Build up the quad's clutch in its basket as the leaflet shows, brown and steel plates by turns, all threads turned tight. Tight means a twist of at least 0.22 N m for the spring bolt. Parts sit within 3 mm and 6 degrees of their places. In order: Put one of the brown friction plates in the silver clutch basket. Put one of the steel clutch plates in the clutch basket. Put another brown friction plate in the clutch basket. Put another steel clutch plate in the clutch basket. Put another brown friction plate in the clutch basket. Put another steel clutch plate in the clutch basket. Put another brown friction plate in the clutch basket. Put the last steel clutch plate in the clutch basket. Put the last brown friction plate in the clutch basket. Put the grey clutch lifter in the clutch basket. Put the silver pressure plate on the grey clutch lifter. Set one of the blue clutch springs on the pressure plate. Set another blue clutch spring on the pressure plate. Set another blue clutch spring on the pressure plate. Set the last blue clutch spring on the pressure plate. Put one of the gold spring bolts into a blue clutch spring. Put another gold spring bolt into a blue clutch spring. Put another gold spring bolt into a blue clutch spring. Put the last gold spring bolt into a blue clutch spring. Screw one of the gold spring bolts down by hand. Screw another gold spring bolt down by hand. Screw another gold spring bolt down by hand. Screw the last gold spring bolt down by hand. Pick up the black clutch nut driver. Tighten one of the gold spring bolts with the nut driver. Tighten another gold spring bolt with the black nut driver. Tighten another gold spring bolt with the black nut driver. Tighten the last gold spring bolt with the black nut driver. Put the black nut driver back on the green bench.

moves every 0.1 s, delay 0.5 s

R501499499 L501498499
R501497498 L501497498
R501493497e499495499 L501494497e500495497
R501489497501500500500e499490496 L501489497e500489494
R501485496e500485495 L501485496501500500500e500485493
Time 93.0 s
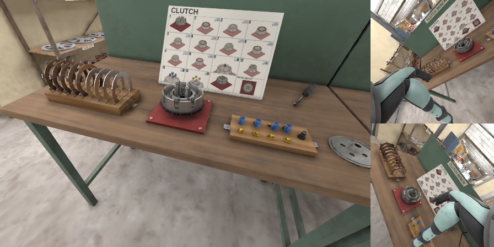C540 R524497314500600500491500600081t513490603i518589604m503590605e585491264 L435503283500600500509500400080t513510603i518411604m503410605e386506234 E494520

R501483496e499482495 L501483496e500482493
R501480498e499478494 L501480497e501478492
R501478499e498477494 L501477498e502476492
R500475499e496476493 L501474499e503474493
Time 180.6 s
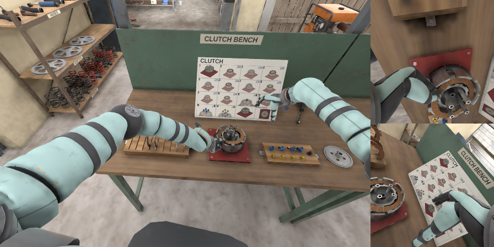C548 R588624378500600500461500592081t513490603i518589604m503590605e604574285 L546656361583520552512403519000t515470605i514456606m505462553e462577319 E511547

L488487488498499499500m500500502
L486479488496496499500t500500499i500495501m500501504e476493505
L484478490493491498500t501496498i501503501m500500503e476493504
L483480493489486496500t500503500i500501502m500500503
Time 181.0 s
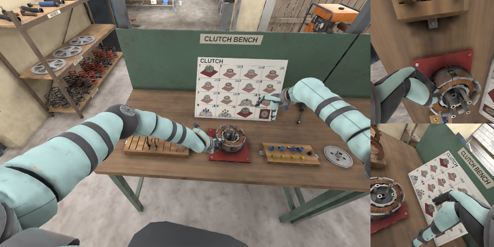C548 R588624378500600500461500592081t513490603i518589604m503590605e604574284 L544656359583520552512403519005t514474605i514451605m505463556e458577320 E511547

L484482495485482494500
L484483497482480494500i500501501
L484483497482480494500i500503500
L484482497482479494500t500496499
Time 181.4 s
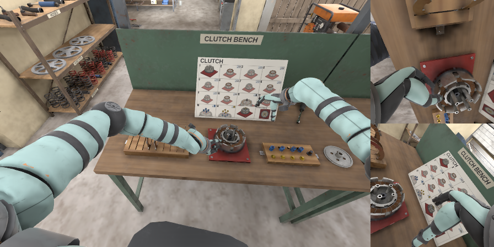C548 R588624378500600500461500592081t513490603i518589604m503590605e604574285 L538651355582521554511403522009t513474605i512441603m505463559e449576321 E511547

L484482497482478494500t500501500i500501500
L484482497482479494500t500498500i500501500
L484483498482479494500t501495499i501505499m500500499
L484483499482479494500t501490497i501509497m500500497
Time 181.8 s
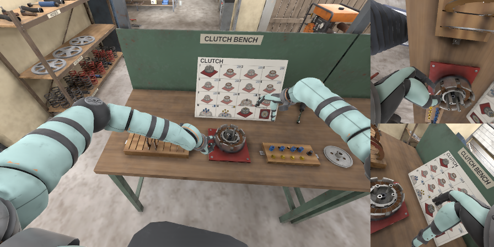C548 R588624378500600500461500592081t513490603i518589604m503590605e605574285 L531643353567529568495410544011t513476604i513442605m505463562e440573322 E511547

L484483499482479494500t500502500i500500501m500500501
L483485500482479494500i499497501
L483490503482479494500m500500502
L482495507482479494500
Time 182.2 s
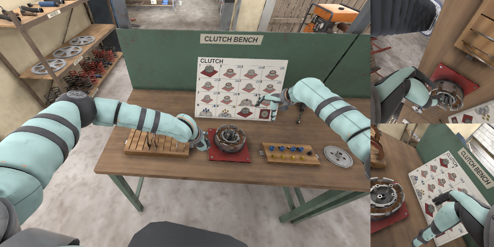C548 R588624378500600500461500592081t513490603i518589604m503590605e605574285 L523636353546545576470427561009t513475604i513444605m505463562e432569323 E511547

L481498510483478494500
L480501511483478494500
L480503512482479494500
L480503512482479494500
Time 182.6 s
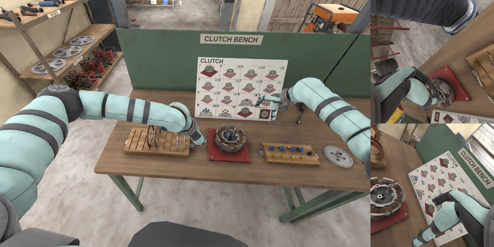C548 R588624378500600500461500592081t513490603i518589604m503590605e605574285 L515630353526563573443449564005t513473604i513446605m505463562e426564322 E511547

L480502512482479494500
L480503512482479494500
L481504511484480495500
L483506511486483495500
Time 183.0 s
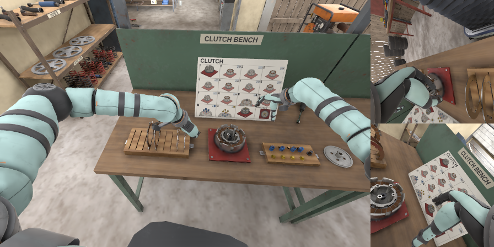C548 R588624378500600500461500592081t513490603i518589604m503590605e605574285 L507630357510580560419471552009t513476604i513445605m505463562e420563321 E511547

L487512509489487496500
L493515506494492498500
L497511503498497499500
L499504501500499500500
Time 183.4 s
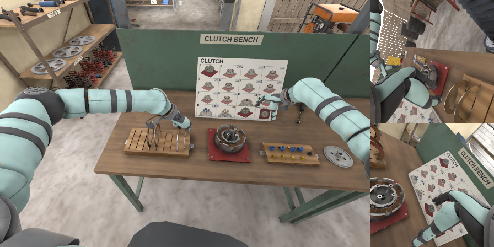C548 R588624378500600500461500592081t513490603i518589604m503590605e605574285 L498633362502593536404491528009t513476604i513445605m505463562e416565319 E511547

hold
L500499499500500500500
hold
hold
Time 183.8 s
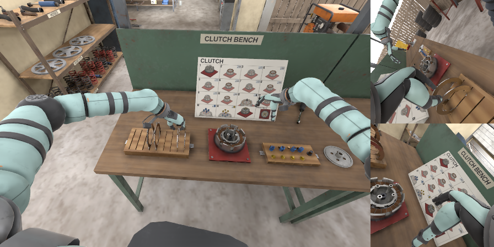C548 R589624378500600500461500592081t513490603i518589604m503590605e605574285 L492638366502598520400500508009t513476604i513445605m505463562e416569318 E511547

hold
hold
hold
L501499499
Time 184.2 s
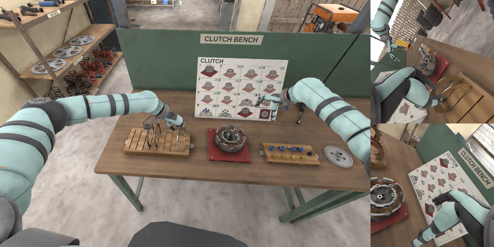C548 R588624378500600500461500592081t513490603i518589604m503590605e605574285 L492640366502598520400500507009t513476604i513445605m505463562e416571317 E511547

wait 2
L500498499
hold
L500499499
L500503501
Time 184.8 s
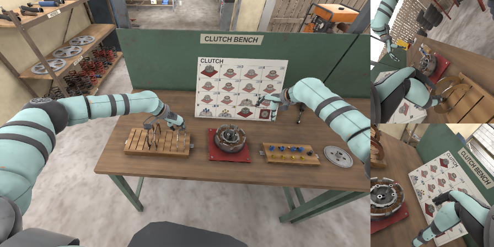C548 R588624378500600500461500592081t513490603i518589604m503590605e605574285 L492640366502598520400500507009t513476604i513445605m505463562e416571318 E511547

L500507503
L501508503
L501508502
L500507501
L500506500
hold
Lt500498500i500502500
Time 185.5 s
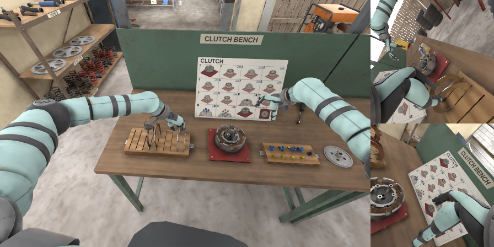C548 R589624378500600500461500592081t513490603i518589604m503590605e605574285 L492642368502598520400500507009t513476604i513445605m505463562e418572318 E511547

L499498499t500496500i500504500
hold
Lt500496500i501504500
Lt500497500i501504500
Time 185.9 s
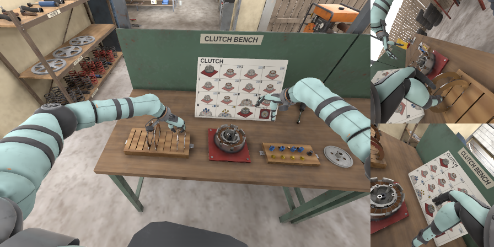C548 R588624378500600500461500592081t513490603i518589604m503590605e605574285 L493646369502598519400500507009t513476604i513445605m505463562e420575317 E511547

Lt500497500i501504500
Lt500497500i500504500
Lt500497500i500504500
Lt500496500i500504500
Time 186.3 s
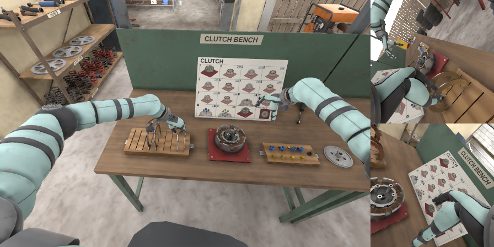C548 R589624378500600500461500592081t513490603i518589604m503590605e605574285 L493646369502598520400500507005t513473604i513448605m505463562e420576317 E511547

Li501504500
L500497499t500496500
L500491501496500501500t500499499
L500483504492500501500t500495498i501506497m500500498
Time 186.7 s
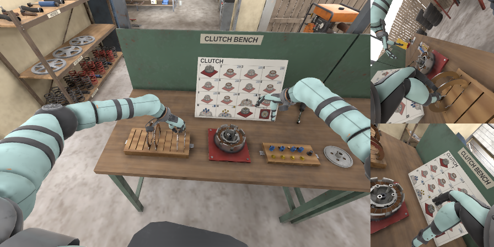C548 R588624378500600500461500592081t513490603i518589604m503590605e605574285 L493646369502598520400500507000t513470604i514452605m505463562e420576317 E511547

L501477506490500501500t500491496i501510495m500500497
L501472505490500501500t501490496i501510495
L500464503492500500500i501509496m500500497
L500458502494500500500m500500497e503477506
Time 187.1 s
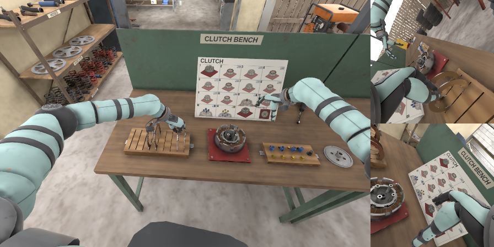C548 R588624378500600500461500592081t513490603i518589604m503590605e605574285 L493646369502598520400500507000t513467605i514455606m505463562e420575317 E511547

L500453500e500472506
L500451499499501501500m500500497
L503459498500504503500
L506472497501507505500
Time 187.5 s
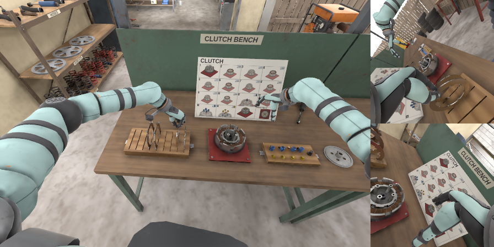C548 R588624378500600500461500592081t513490603i518589604m503590605e605574284 L493637371500600506400500507000t513466604i514457605m505463560e424571320 E511547

L510484497501511507500m500500498
L512494497502513509500
L514499496503515510500
L514500495504517511500t502491497m500499498
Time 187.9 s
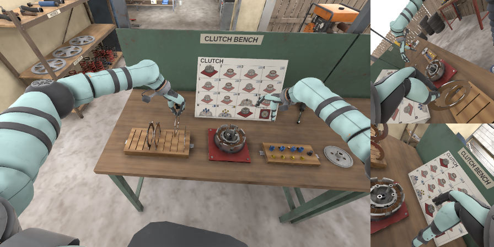C548 R588624378500600500461500592081t513490603i518589604m503590605e605574284 L493617372500600501400499508000t513466604i514457605m506463557e423560322 E511547

L516501494505519512500
L518502493507521513500
L519503493509522514500
L519504493510523514500
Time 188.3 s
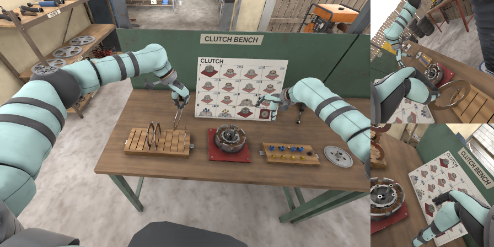C548 R589624378500600500461500592081t513490603i518589604m503590605e605574285 L497610371490599503403489523000t513466604i514457605m506463554e431554324 E511547

L519505492511524513500e533497497
L519506492513524512500e527496496
L518507492514524510500
L517508492514524509500
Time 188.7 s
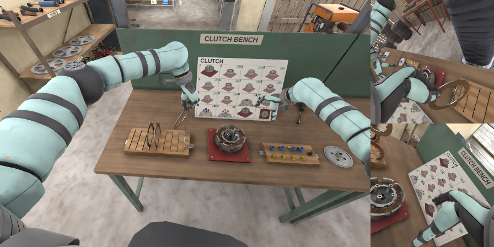C548 R588624378500600500461500592081t513490603i518589604m503590605e605574284 L503611369475595516418470548000t513466604i514457605m506462553e445553326 E511547

L516509492515524507500
L516510493516524506500
L516511493516524504500
L515512493517524503500
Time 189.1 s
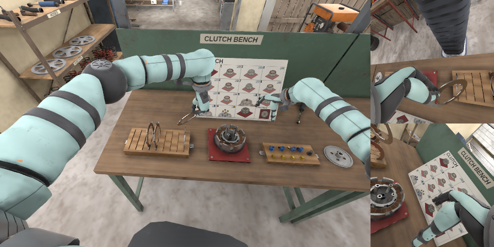C548 R588624378500600500461500592081t513490603i518589604m503590605e604574284 L512614368467584543448446566000t513466604i514457605m506462553e458551325 E511547

L515513493517524501500
L515514494517524500500
L514515495517524498500
L514516495516524496500
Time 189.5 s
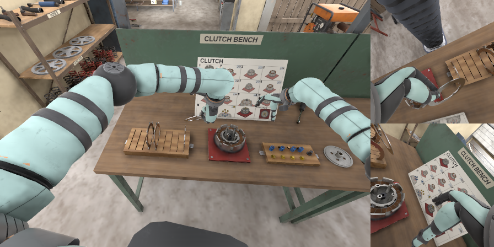C548 R588624378500600500461500592081t513490603i518589604m503590605e604574285 L520618366479567571480426564000t513466604i514457605m506462553e463552324 E511547

L514516495516524495500
L513516496516524494500
L512516497514522493500
L511515498512519493500
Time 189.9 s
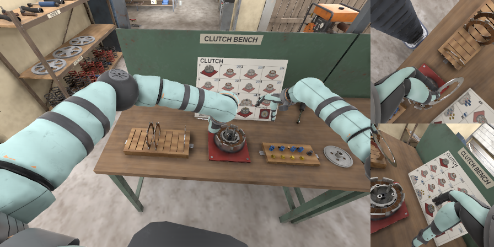C548 R588624378500600500461500592081t513490603i518589604m503590605e604574285 L529624364508546588503411546000t513467604i514457605m506462553e463556323 E511547

L509514498510517493500
L508513498509515493500
L507513499507513494500
L505514499506511495500
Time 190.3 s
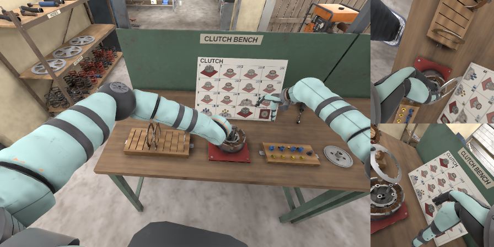C548 R588624378500600500461500592081t513490603i518589604m503590605e604574285 L537631363543522587509403520000t513467604i514457605m506462553e459565323 E511547

L502515500504508496500
L500515500502504497500t502489496i501508497
L499510500501502499500
L499504500
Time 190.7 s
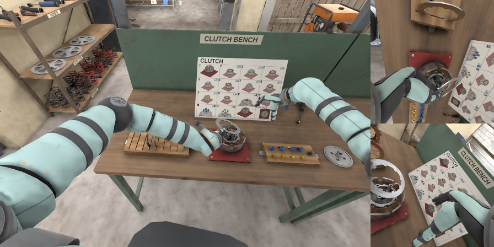C548 R588624378500600500461500592081t513490603i518589604m503590605e604574285 L543637361567504575502400503000t513467604i514457605m506462553e455574321 E511547

hold
L499499499
hold
hold
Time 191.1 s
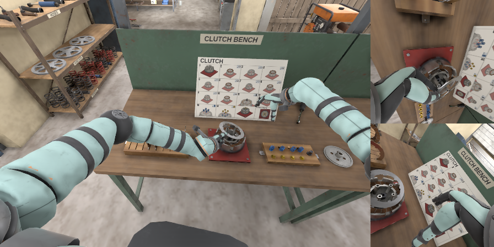C548 R588624378500600500461500592081t513490603i518589604m503590605e604574285 L546644361575495566496400497000t513467604i514457605m506462553e454582318 E511547

hold
hold
hold
L498498499
